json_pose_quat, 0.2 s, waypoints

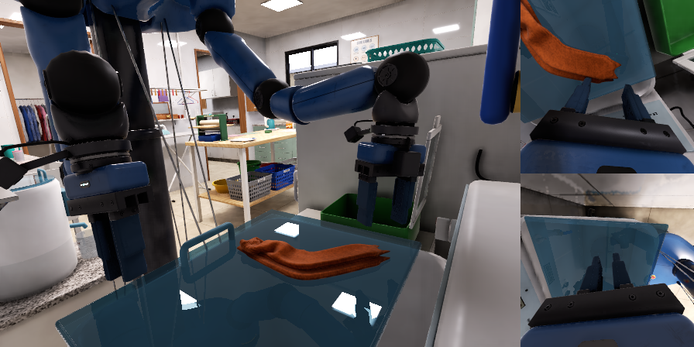R 440 -309 163, 20 -5 -98, -96 -23 -19, 22. L 644 32 152, -6 -8 -99, 60 80 -10, 57. Base. Camera 766 -429 339, -62 75 -22, 77 63 -6
{"right": {"position": [0.440, -0.309, 0.163], "rotation": [0.043, -0.778, 0.620, -0.096], "gripper": 0.022}, "left": {"position": [0.644, 0.032, 0.152], "rotation": [0.016, -0.315, -0.948, 0.050], "gripper": 0.057}, "base": [0.000, 0.000, 0.000]}

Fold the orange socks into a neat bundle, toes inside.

{"right": {"position": [0.441, -0.309, 0.162]}, "left": {"position": [0.637, 0.032, 0.145], "rotation": [0.016, -0.303, -0.952, 0.050]}}
